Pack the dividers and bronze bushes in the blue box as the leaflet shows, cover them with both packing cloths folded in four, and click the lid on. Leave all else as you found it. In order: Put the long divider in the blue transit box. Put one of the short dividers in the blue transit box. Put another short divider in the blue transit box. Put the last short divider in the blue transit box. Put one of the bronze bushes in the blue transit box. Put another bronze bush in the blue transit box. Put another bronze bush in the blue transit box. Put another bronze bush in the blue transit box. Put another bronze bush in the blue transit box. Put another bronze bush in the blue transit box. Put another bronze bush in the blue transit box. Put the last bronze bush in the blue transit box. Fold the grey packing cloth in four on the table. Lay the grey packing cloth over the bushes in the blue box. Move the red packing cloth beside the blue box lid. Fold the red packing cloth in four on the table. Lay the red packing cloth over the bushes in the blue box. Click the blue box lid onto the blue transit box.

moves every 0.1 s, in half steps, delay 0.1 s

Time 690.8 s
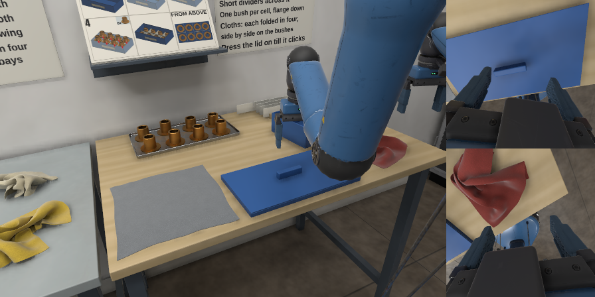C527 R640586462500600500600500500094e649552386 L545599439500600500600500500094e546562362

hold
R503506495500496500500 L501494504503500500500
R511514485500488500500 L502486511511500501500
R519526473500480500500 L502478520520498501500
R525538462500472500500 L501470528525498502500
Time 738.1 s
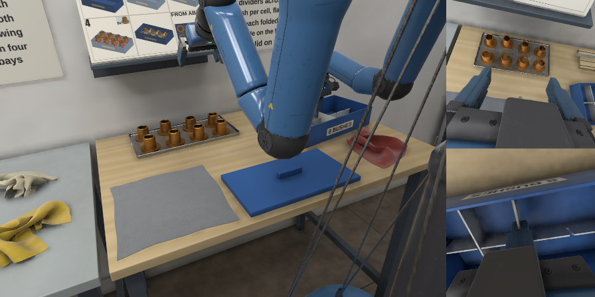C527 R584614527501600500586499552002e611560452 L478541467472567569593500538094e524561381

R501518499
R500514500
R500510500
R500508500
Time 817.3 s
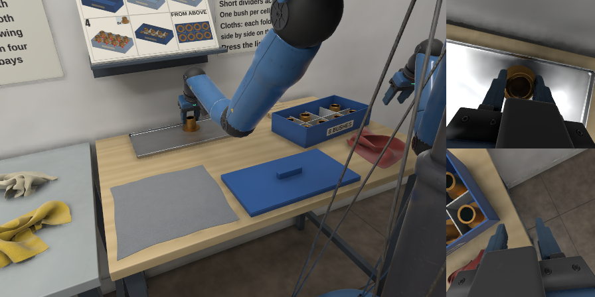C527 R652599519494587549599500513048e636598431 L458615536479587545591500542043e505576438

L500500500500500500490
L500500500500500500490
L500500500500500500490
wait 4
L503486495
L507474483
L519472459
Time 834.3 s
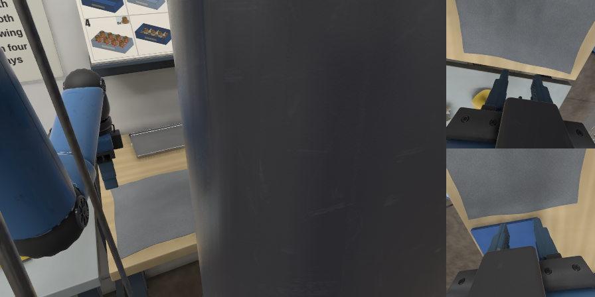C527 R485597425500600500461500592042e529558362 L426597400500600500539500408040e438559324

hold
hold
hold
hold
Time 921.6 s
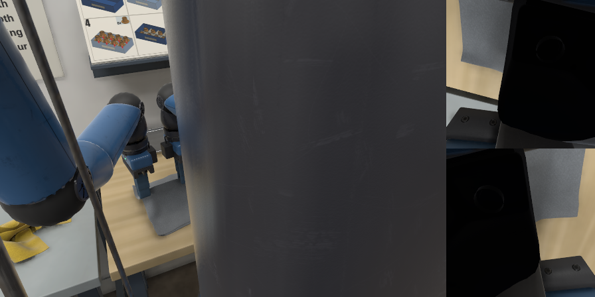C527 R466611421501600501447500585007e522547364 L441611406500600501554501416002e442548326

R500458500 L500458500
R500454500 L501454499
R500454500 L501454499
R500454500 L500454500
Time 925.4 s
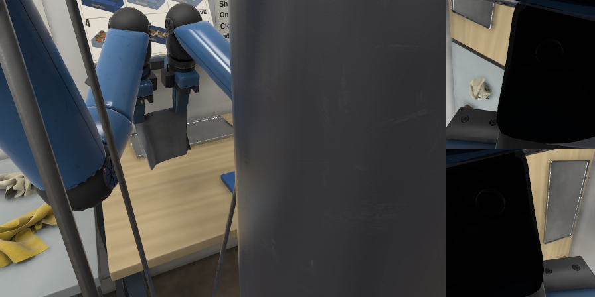C527 R469567438481593532451463579007e532547369 L445567423480593532549537421002e454547334

B502464500
B502460500
B502456500
B503453500
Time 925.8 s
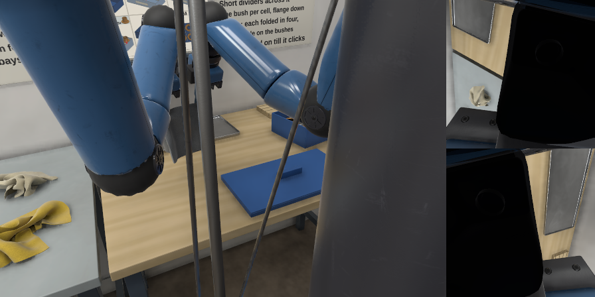C527 R484567446481593532451463579007e549547377 L460567430480593532549537421002e470547341

B503449500
B503446499
B504444499
B504442500
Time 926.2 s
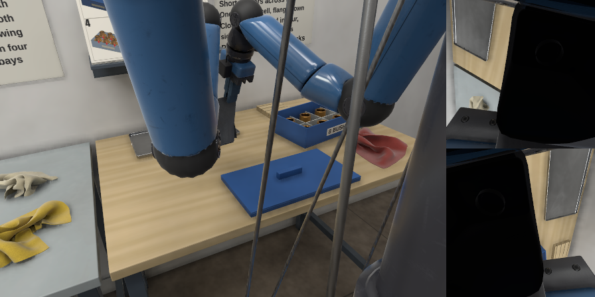C527 R502567454481593532451463579007e564547384 L478567439480593532549537421002e485547349

B503440500
B503438500
B504437500
B504436500
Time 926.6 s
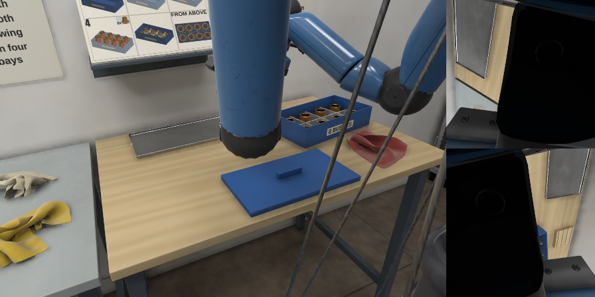C527 R530567468481593532451463579007e595547399 L505567452480593532549537421002e516547364

R501500501 B504436500
B504436500
B504436499
B504437499
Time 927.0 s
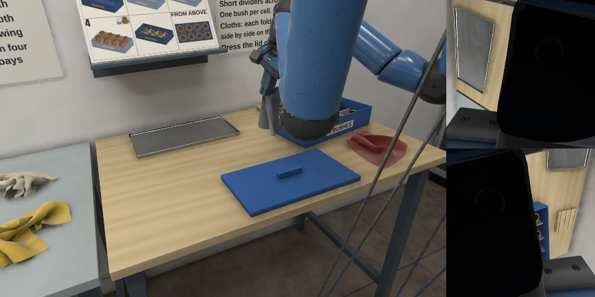C527 R556567480481593532451463579007e621547412 L532567465480593532549537421002e542547376

B504439500
B503440500
B503442500
B503445500
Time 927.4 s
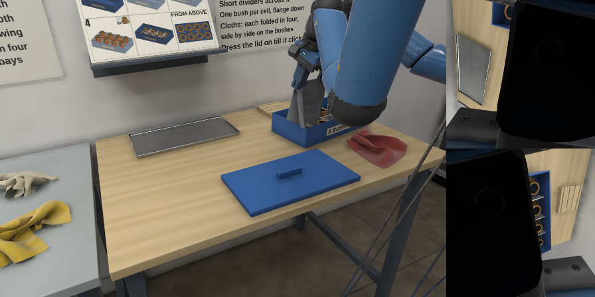C527 R581567492481593532451463579007e645547423 L557567477480593532549537421002e566547388

B503447500
B503449500
B503453500
B503457500
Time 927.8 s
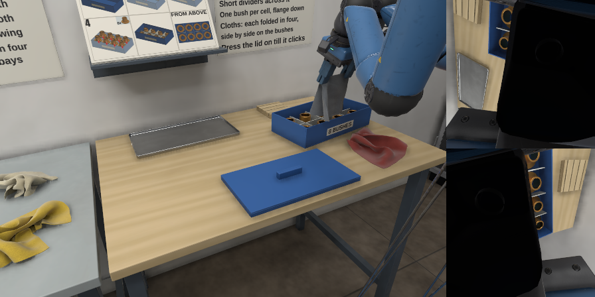C527 R602567502481593532451463579007e666547433 L578567487480593532549537421002e587547398

B503460500
B502465500
B501469500
B501473499
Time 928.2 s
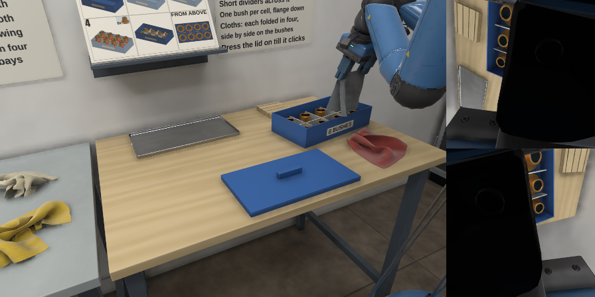C527 R618567510481593532451463579007e680547440 L593567495480593532549537421002e601547405

B502478500
B501483500
B501488500
B501493500
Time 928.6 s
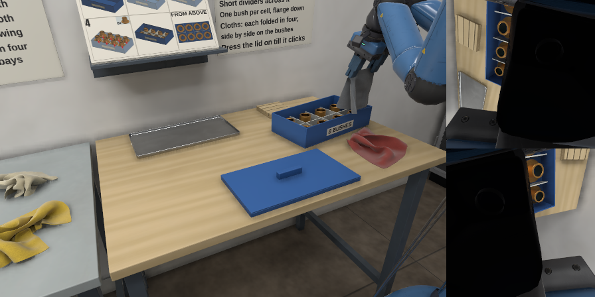C527 R626567514481593532452463579007e688547444 L602567499480593532549537421002e609547409

hold
hold
hold
hold
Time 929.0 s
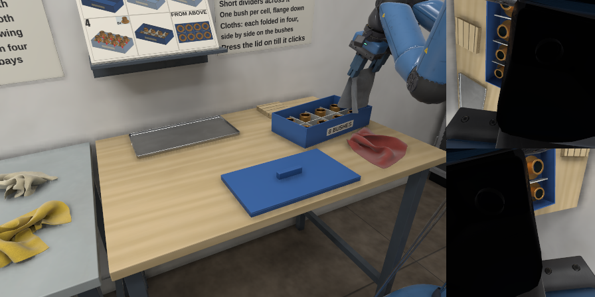C527 R626567514481593532451463579007e688547444 L602567499480593532549537421002e609547409

hold
hold
hold
hold
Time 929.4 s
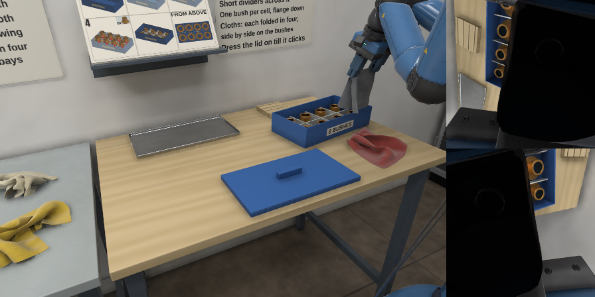C527 R627567514481593532451463579007e688547444 L602567499480593532549537421002e609547409

hold
R494500508 L494500508
R489500521501500501500 L487500522501500501500
R482498534503500503500 L482500534504500502500
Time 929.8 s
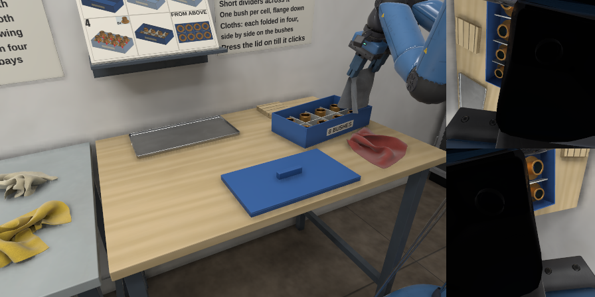C527 R626567516481593532451462579007e687546445 L601567501480593532549538421002e609547411

R477500547504500502500 L476500545504500502500
R470500559505500503500 L470498559505502503500
R465500566505500503500 L463500567505502503500
R462500569505502503500 L462500569505500503500
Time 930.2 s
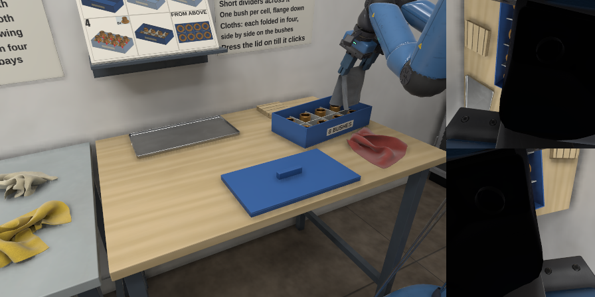C527 R620567527479591535452459578006e681542453 L596567512479591535548541422002e607544419

R463500570507502505500 L463500570507500505500
R465498569507500505500 L463500570507500505500
R465498569507500505500 L463498570507500505500
R463498570505500503500 L463498570505502503500
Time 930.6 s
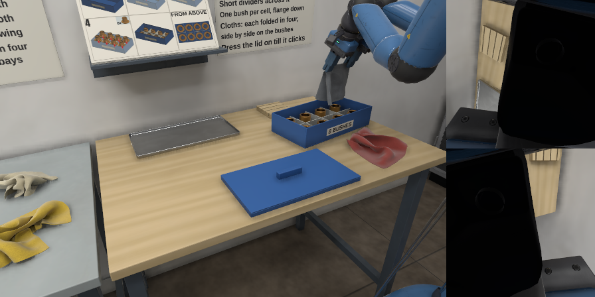C527 R612567543477589539454455576006e675536463 L587567528476589538547545424002e605538430

R463498570505500503500 L462498571505502503500
R462498569507500505500 L460498570508500503500
R462500569507500505500 L462500569508500503500
R466500565507502505500 L466502565507500505500
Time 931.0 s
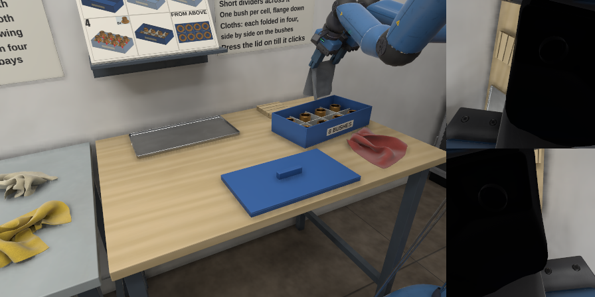C527 R603567558474587542455451574006e667525474 L578567544474587542545550426002e601530442

R471504558507502505500 L471504558505502503500
R481518539505500503500 L481518539505502503500
R489532521504500502500 L489532521505500503500
R495540507504500502500 L495542507
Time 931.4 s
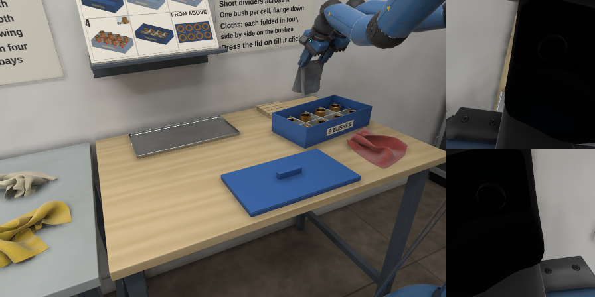C527 R598571569473585546457447573006e663517480 L573571555473585546543553427002e599523449

R499542499504500502500 L500542500504500502500
R505542493503500503500 L505540493
R508536488 L508538488
R512532481500500500500 L512532481
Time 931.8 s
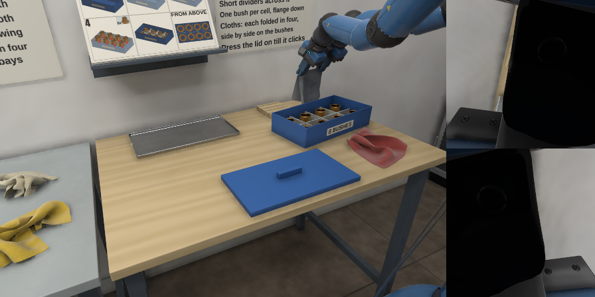C527 R598580569472583547458445572006e664518479 L573580554472583547543555428002e600525447

R514526474499500499500 L516524475499500499500
R517522471497500497500 L517522468496500498500
R519520470497500497500 L519520470496500498500
R517520468496500498500 L519522470
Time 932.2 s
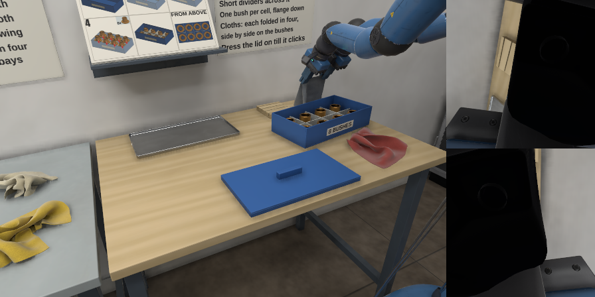C527 R601586564473584546457446572006e667525474 L576586549473585546543553427002e601529442

R516522470 L519522470496500498500
R517522471499500499500 L517520471
R519520470497500497500 L516520470497500497500
R519518470496500498500 L517518468497500497500
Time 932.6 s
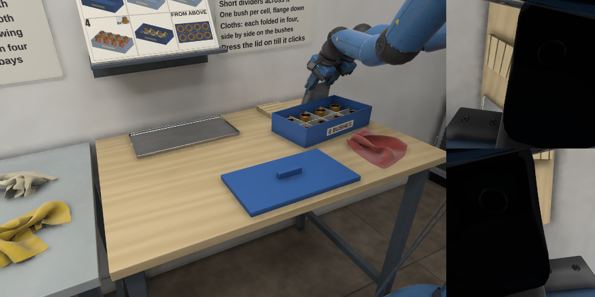C527 R605591557474586544456448574006e671531469 L580591542474586544544551426002e603534436

R519518470496500498500 L520518469
R519518470 L520518469497500500500
R517518468499500499500 L519518470496500498500
R517518468497500497500 L517518471496500498500
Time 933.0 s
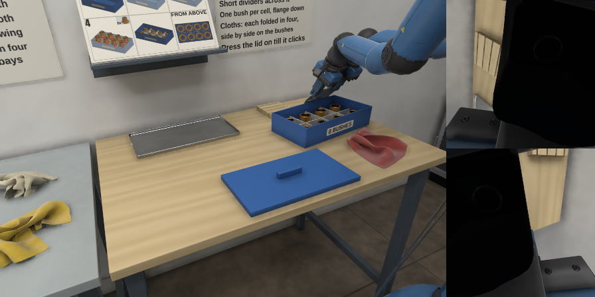C527 R609595550475587542456451575006e675536463 L584595535475587542545549425002e605538431

R517518471496500498500 L516518470497500497500
R517518471 L516516470497500497500
R519516470499500499500 L519516470
R519514470497500497500 L519514470497500500500
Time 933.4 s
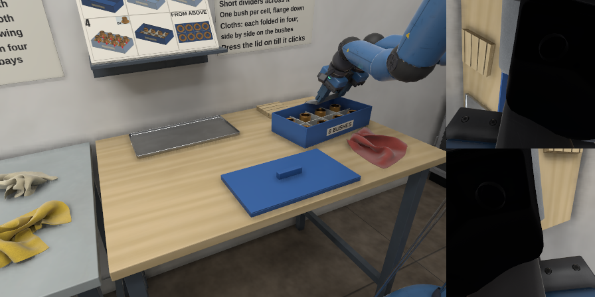C527 R613599544476588540455453576006e679540458 L588599529476588540546547424002e606541425

R517514471 L519514470
R517512471497500500500 L517514471499500499500
R517514471 L517512471497500497500
R516512473499500499500 L516512473
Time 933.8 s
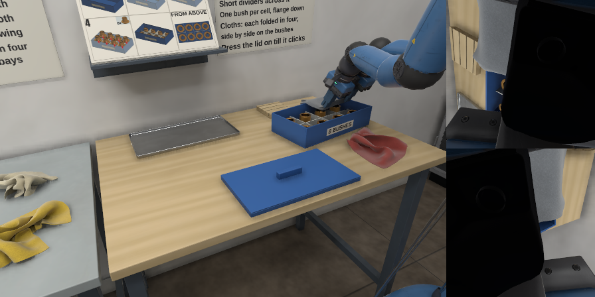C527 R616601538477589539455455577006e682542454 L592602523477589539546546424002e607543420

R516512473497500497500 L514512474497500500500
R516512475 L514512474
R514510477 L516510475499500499500
R514510477499500499500 L514510477
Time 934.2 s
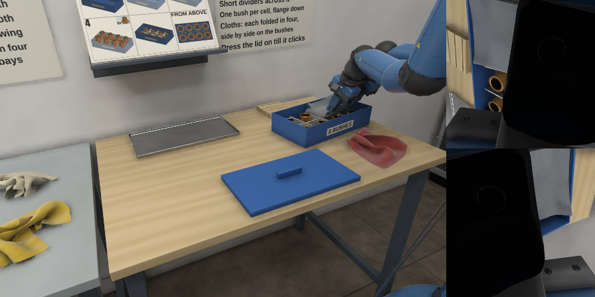C527 R620605531478590538454456577006e686545448 L596605516478590537546544423002e608546414

R513510478 L512508481499500499500
R508506488 L508506488
hold
R500500500
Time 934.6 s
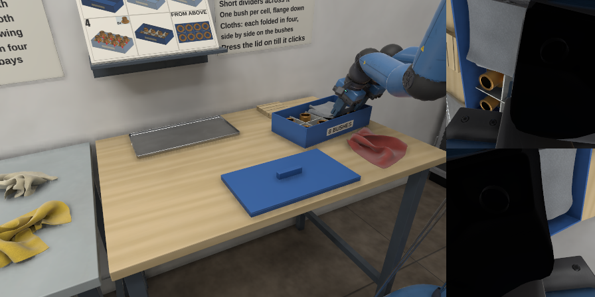C527 R622606528478590537454457577006e688546446 L598606513478590537547543423002e608546412

hold
hold
R503502495497500500500 L502502496
R505504490 L505504490
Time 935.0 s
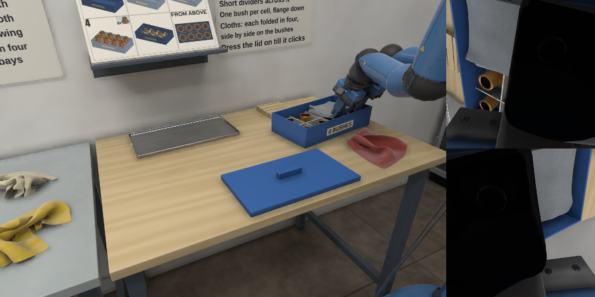C527 R622606528478590537454457578006e688546446 L598606513478590537547543423002e608546412

hold
hold
hold
R500500500
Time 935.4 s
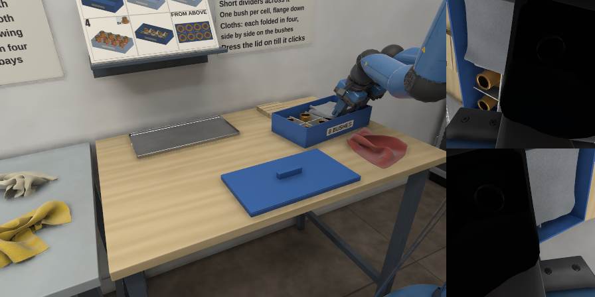C527 R623607527478591536454458578006e688546446 L598607512478590537547543423002e608547411

hold
hold
hold
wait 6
R501500499 L503500497
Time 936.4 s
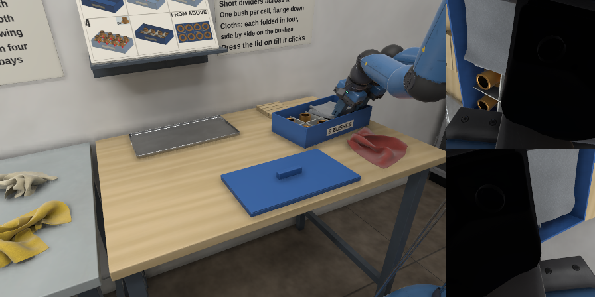C527 R623607527478591536454458578006e688546446 L598607512478590537547543423002e608547411

R503500497500500500510 L502502496499500501514
hold
L501500499
R500500500
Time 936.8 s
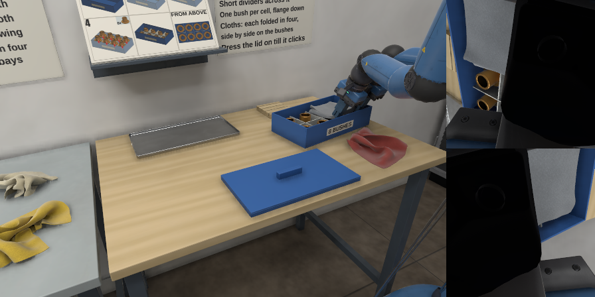C527 R623607526478591536454458578009e689546445 L599607511478591536547542422011e608547411

hold
L500500500500500500497
hold
hold
L500498500500500500509
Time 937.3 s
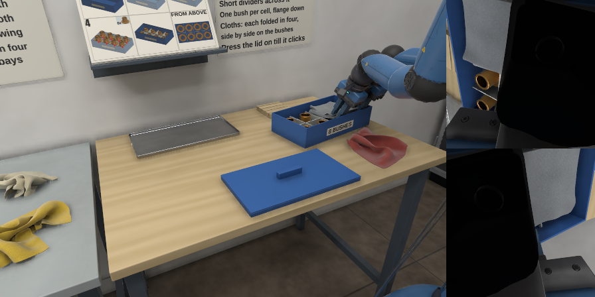C527 R623607526478591536454458578016e689546445 L599607511478591536547542422016e608547411

hold
L500500500
hold
hold
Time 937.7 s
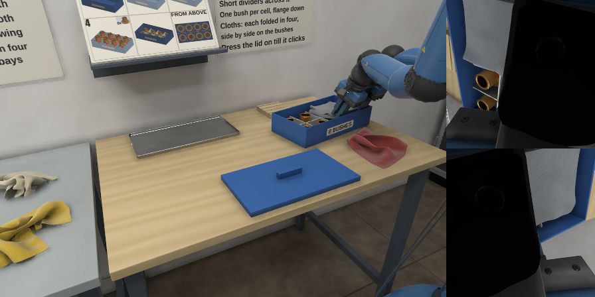C527 R623607526478591536454458578016e689546445 L599607511478591536547542422015e608547411

hold
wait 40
R502492496 L502490496500500500503
R503482492500500500503 L505482493
R505476490 L505476490
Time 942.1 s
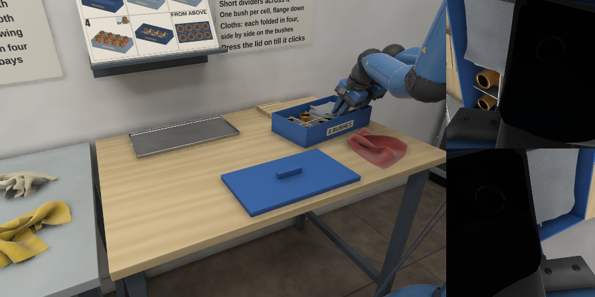C527 R624605525478591536454458578016e689547444 L599605511478591536547542422019e609547410

R506472489 L506472489499500499500
R508466485497500497500 L509466486497500497500
R511462482493500495500 L508462482493500495500
R518464478492506497500 L502466472492498494500
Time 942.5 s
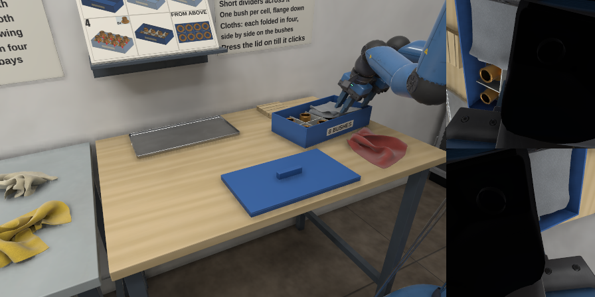C527 R625598522480592534453460579019e691547443 L601598507480592534547539421018e609548408

R527472473489512496503 L495472459492494494504
R540486464486518496500 L485484441489490491500
R552496459483526496503 L476494428488486489507
R555498457483528496500 L472500420486484491500
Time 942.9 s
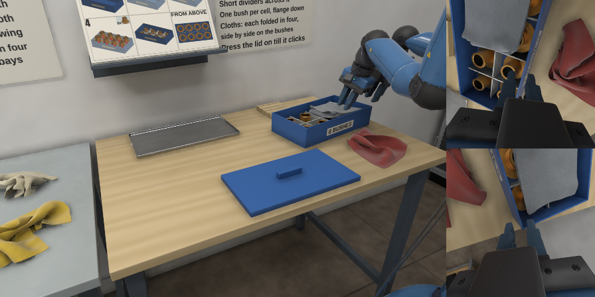C527 R634594515486595527464470588025e694549439 L598594495484595525555530422018e607549401

R555500457483530496503 L471500422485484489509
R555500457483530496500 L471500422487484488500
R554500458483528496500 L472500423488484489503
R554500458482528495500 L472500423486484491500
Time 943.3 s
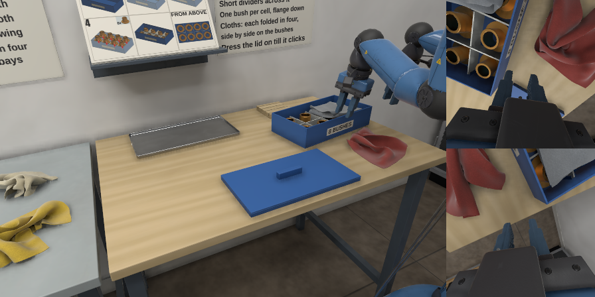C527 R646594505493598517484482597028e700550434 L591594478490598514567517428030e606551391

R554500458482530495505 L474500422485484489503
R552500456483530496500 L474500422487484488500
R552498456483528496500 L473500425488484489500
R542498466486522496500 L478498439489486494500
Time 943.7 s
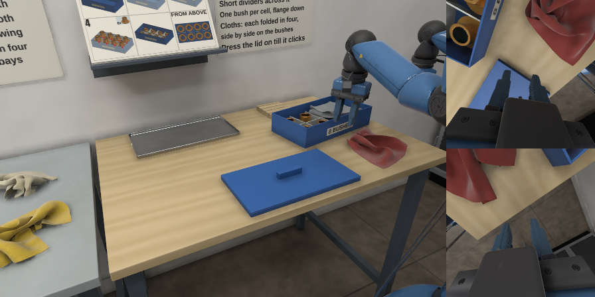C527 R658594495499600505506496600033e704551429 L585594460498600504576504435033e608551383

R530500476490516498500 L486498457490490495500
R516500488 L491500478
hold
L500500500500500500500
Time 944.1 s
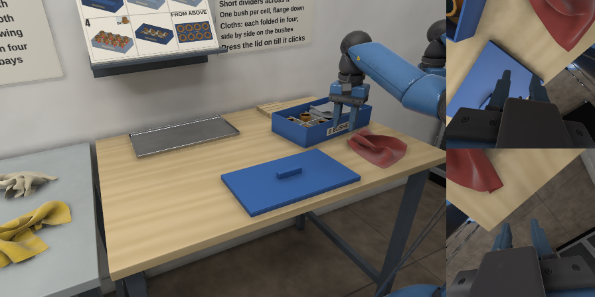C527 R662594492500600500514500599033e706551427 L583594454500600500579500439033e609551380

L500500500
R497500497500502500500 L503500500
R488506487500506500500 L514506498500506500500
R476514473500512500500 L529514496500512500500
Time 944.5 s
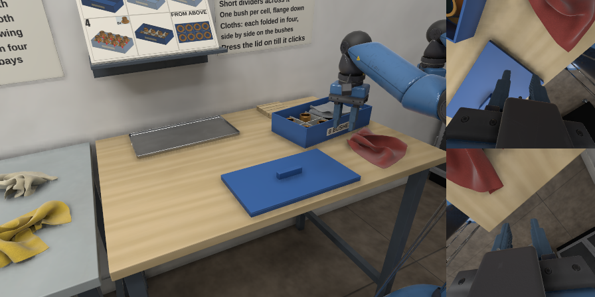C527 R661594491500600500516500599033e706551426 L584594454500600500578500437033e609551380

R463520458500520500500 L544522493500520500500
R451526447500528500500 L557526492500526500500
R447530443500530500500 L563528492500528500500
R448530442499530501500 L563530490500526500500
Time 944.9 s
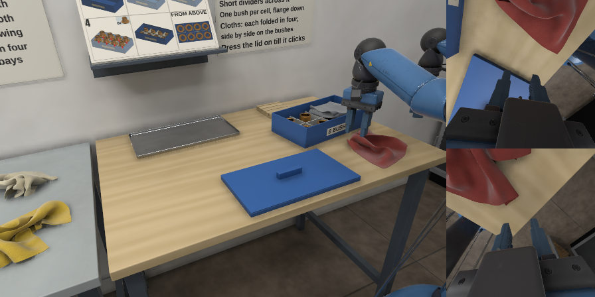C527 R651600480501600501534499594033e707551424 L596600453500600500565500424033e609550375

R447530440499530501500 L563530490501526499500
R448530444499528501500 L560530492501526499500
R456532453499524501500 L551532495500522500500
R468536464499518501500 L539538495499518499500
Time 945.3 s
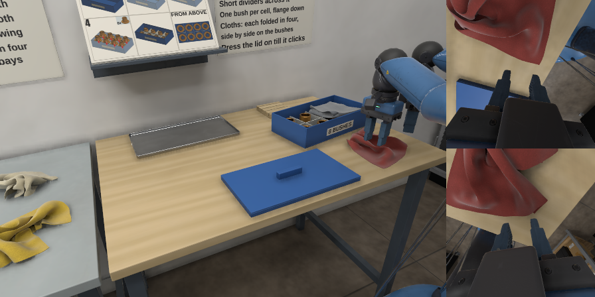C527 R640607468501600500553500585033e707551425 L609607451499600500550500413033e607550371

R483546481500510500500 L521546497500510497500
R492554494 L508552501
R499552499 L503552500
R500544500 L500544500
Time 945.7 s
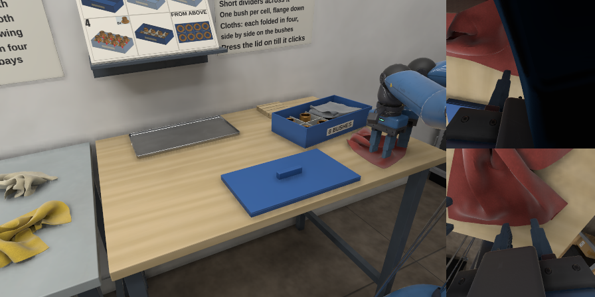C527 R638618466501600500557499582033e706551425 L612618451500600500546500411033e606550372

R500528500 L500528500
R500514500 L500516500
R500510500 L500510500
R500510500 L500508500
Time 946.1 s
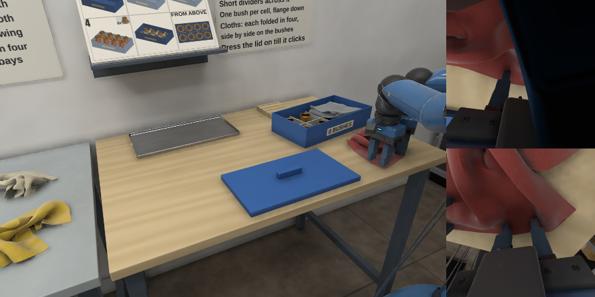C527 R638623466501600500557500582033e705551426 L612623450500600500546500411033e607550372

L500504500
hold
R500504500
hold
R500504500500500500495 L500504500500500500494
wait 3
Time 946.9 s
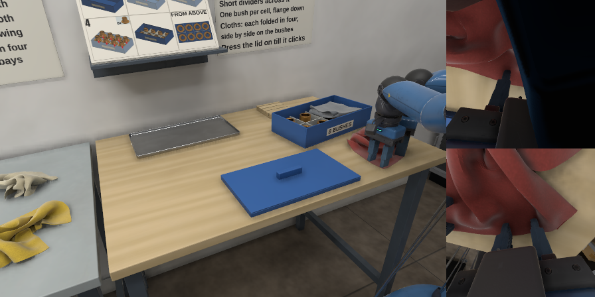C527 R638623466500600500557500582033e705551426 L612623450500600500546500411033e607550372

hold
hold
hold
hold
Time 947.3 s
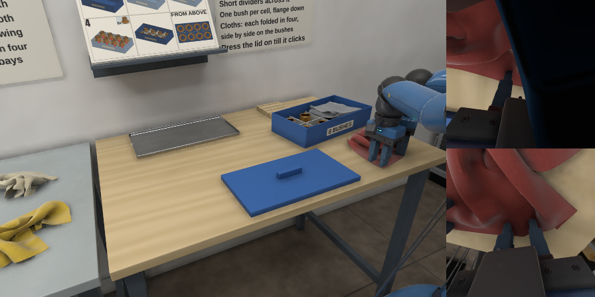C527 R638623466500600500557500582029e705551426 L612623450500600500546500411028e607550372

R500504500500500500495 L500504500500500500495
hold
hold
hold
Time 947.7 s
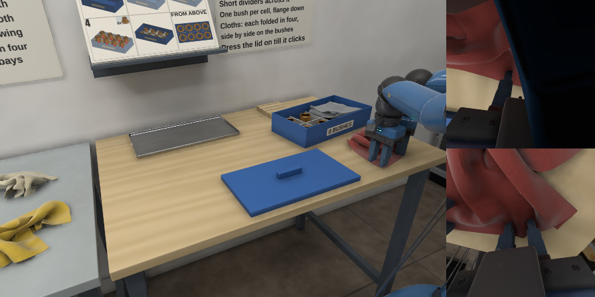C527 R637623466500600500557500582024e705551426 L612623451500600500546500411023e607550372

R503504500500500500495 L497504500500500500495
hold
hold
R501504499499500499494 L500504500499500501495
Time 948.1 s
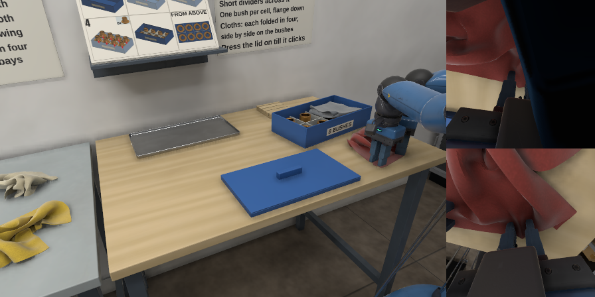C527 R637623466500600500557500582019e705551426 L612623451500600500546500411019e607550372

hold
R501504501
R501504501500500500496 L499504499500500500495
hold
